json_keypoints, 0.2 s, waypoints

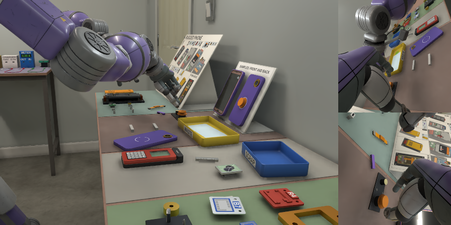R 557 74 59, 54 -20 -82, 36 93 1, 22, tips 15 21 124, 15 73 126, 6 44 75, -10 40 66. L 412 148 123, 29 -12 -95, -41 88 -24, 57, tips 15 2 125, 15 -96 125, 6 -44 74, -10 -40 66. Base. Camera 262 -834 268, 28 93 -25, 96 -28 1
{"right": {"points": [492.3, 97.6, 157.8, 549.1, 54.0, 59.2, 564.5, 93.3, 59.7], "thumb": [15.2, 21.0, 124.1], "index": [15.5, 72.9, 125.8], "middle": [6.4, 43.5, 74.6], "ring": [-9.8, 40.3, 66.2]}, "left": {"points": [377.7, 162.9, 236.9, 396.3, 182.4, 113.8, 428.3, 114.3, 132.1], "thumb": [15.5, 2.3, 124.7], "index": [14.7, -96.4, 125.4], "middle": [6.1, -43.6, 74.2], "ring": [-10.0, -40.3, 65.6]}, "base": [0.0, 0.0, 0.000]}

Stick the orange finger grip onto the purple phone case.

{"right": {"points": [499.8, 96.9, 148.6, 556.8, 53.3, 50.1, 572.4, 92.6, 50.8], "thumb": [15.4, 20.5, 124.1], "index": [15.4, 72.0, 124.8], "middle": [6.3, 43.5, 74.3], "ring": [-9.8, 40.4, 65.1]}, "left": {"points": [378.7, 161.9, 236.1, 397.3, 181.3, 112.9, 429.2, 113.4, 131.3], "thumb": [16.1, 2.0, 124.7], "middle": [6.1, -43.6, 74.3], "ring": [-10.0, -40.4, 65.1]}, "base": [0.0, -0.3, 0.000]}
